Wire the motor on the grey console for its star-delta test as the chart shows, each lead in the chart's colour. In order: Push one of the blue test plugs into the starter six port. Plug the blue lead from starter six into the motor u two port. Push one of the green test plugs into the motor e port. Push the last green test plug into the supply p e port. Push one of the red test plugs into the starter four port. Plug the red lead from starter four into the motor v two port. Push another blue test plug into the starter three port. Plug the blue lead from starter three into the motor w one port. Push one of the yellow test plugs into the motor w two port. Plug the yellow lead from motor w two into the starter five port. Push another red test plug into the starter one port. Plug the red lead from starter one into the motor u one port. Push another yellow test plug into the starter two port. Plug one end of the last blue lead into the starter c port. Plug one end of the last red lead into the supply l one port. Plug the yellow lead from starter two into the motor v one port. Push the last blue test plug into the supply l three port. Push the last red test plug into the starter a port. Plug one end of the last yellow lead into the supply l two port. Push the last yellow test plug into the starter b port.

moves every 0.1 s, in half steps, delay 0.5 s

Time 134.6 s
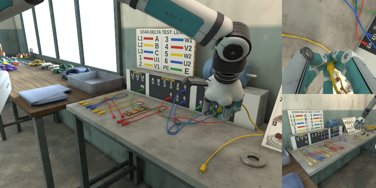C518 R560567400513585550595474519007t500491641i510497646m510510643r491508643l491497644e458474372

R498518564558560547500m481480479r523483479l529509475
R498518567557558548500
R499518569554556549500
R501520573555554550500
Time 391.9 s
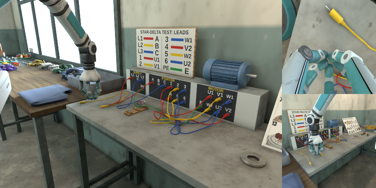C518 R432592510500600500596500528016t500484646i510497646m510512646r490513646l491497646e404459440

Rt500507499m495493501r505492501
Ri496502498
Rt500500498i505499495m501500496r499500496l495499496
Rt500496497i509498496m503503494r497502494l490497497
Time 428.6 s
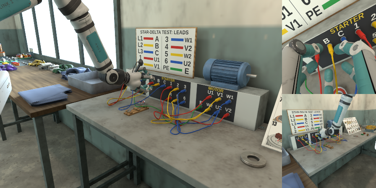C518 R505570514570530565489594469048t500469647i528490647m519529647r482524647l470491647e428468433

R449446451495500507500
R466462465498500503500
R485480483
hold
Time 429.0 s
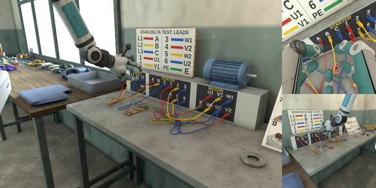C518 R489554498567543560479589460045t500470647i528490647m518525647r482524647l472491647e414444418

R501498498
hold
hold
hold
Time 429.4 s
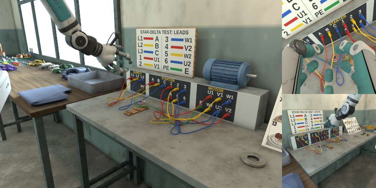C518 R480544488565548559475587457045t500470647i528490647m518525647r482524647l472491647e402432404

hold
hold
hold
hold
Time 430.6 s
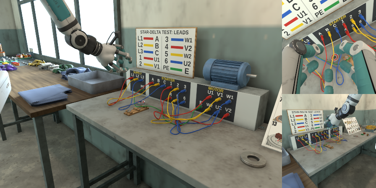C518 R480543488565548559475587457045t500470647i528490647m518525647r482524647l472491647e401432403

done
